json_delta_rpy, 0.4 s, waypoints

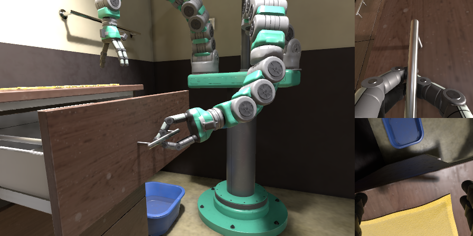R 649 -315 297, 0 0 -100, 0 100 0, 126, tips 0 -75 146, 12 74 147, -12 74 147. L 846 107 72, 80 -56 -23, 7 -29 96, 0, tips 0 -2 143, 12 -3 145, -12 -2 144. Camera 1254 480 215, -78 -60 -17, -60 80 -3

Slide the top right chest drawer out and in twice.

{"right": {"position": {"x": 0.0, "y": -0.2, "z": -0.1}}, "left": {"position": {"x": 36.0, "y": -150.5, "z": 1.7}, "rotation": {"roll": -0.1, "pitch": -0.2, "yaw": -0.1}, "thumb": {"thumb_x": 0.0, "thumb_y": -19.7, "thumb_z": -13.5}, "index": {"index_x": 0.0, "index_y": 17.0, "index_z": -9.5}, "middle": {"middle_x": 0.0, "middle_y": 16.1, "middle_z": -8.4}}}
